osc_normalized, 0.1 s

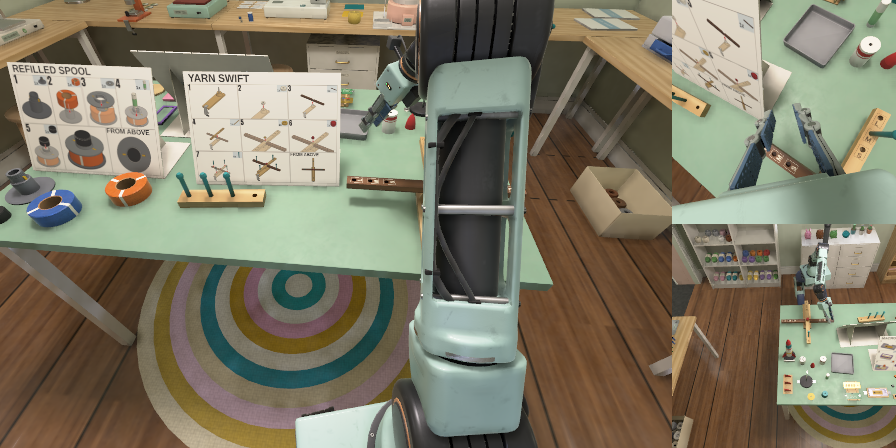R 703 -86 191, 45 27 -85, 51 -86 0, 34. Base. Camera -2 122 597, 67 -11 -74, -16 -99 0

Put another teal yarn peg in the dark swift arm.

[-0.016, 0.164, -0.008, 0.005, -0.006, 0.065, 0.51, 0.000, 0.000, 0.000]
